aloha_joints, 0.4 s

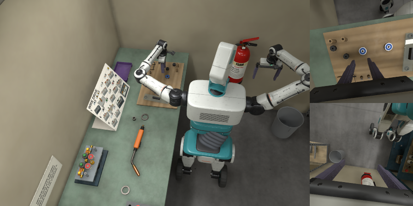R joints -16 128 24 112 -55 81 -148, 382 -336 219, 0 0 -100, 0 100 0, 128. L joints 82 62 -74 87 86 -99 113, 490 401 98, -1 0 -100, -100 1 1, 48. Torso joints 306. Base. Camera -872 111 1600, 55 16 -82, 18 -98 -7
[1.434, 1.075, -1.296, 1.512, 1.502, -1.731, 1.980, 0.38, -0.277, 2.228, 0.426, 1.953, -0.957, 1.412, -2.575, 1.00, 0.306, 0.000, 0.000, 0.000]

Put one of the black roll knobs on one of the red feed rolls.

[1.468, 0.697, -1.310, 1.039, 1.405, -1.693, 1.896, 0.38, -0.276, 2.227, 0.426, 1.953, -0.956, 1.413, -2.576, 1.00, 0.306, 0.000, 0.000, 0.000]
